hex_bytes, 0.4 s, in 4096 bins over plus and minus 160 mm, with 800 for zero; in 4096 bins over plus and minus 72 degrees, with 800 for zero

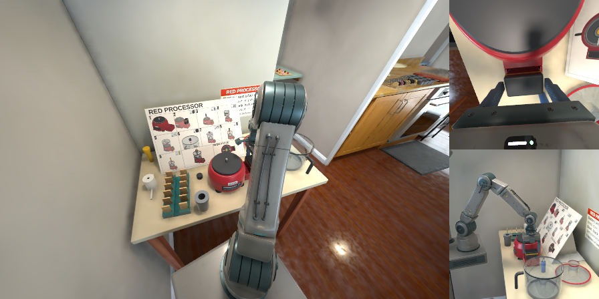R 148 584 579, 0 100 1, -30 0 95, 86. Base. Camera 685, 0 66 75, 100 0 0

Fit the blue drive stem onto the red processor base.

63A91A68F7FC80C8E2392800800800
